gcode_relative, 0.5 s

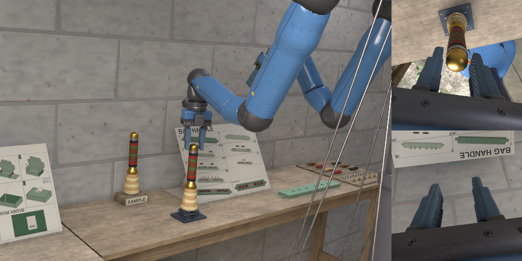R 557 -219 461, 59 0 -81, 0 100 0, 43. L 552 86 255, 0 0 -100, -51 -86 0, 38. Base. Camera -514 1198 622, 68 -71 -20, -71 -70 8

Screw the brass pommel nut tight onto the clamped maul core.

T2 G91 G1 X0.3 Y0.0 Z-0.3 A0.0 B0.0 C-46.0 S23.2
